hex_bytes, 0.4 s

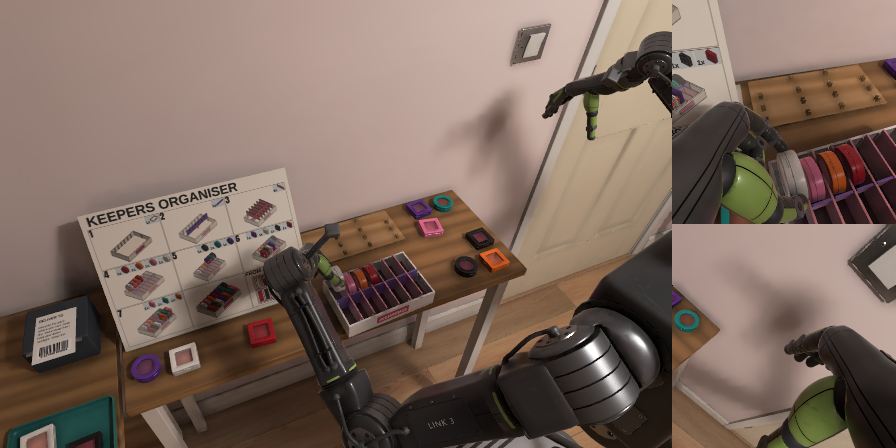R 540 543 909, 0 100 0, -54 0 84, 96, tips 15 -12 123, 21 106 124, 4 106 125, -13 107 122, -28 104 102. L -10 740 626, 57 81 15, 41 -12 -90, 31, tips 14 -15 124, 15 -76 125, 7 -45 62, -10 -43 56, -22 -42 51. Base. Camera 1621, 0 69 73, 100 1 0

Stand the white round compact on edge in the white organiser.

8008008008008008000008008008008008008008008008008008008008008008007B87C58857F280B809D6C800800800800800800800800800800800800800800800800800800
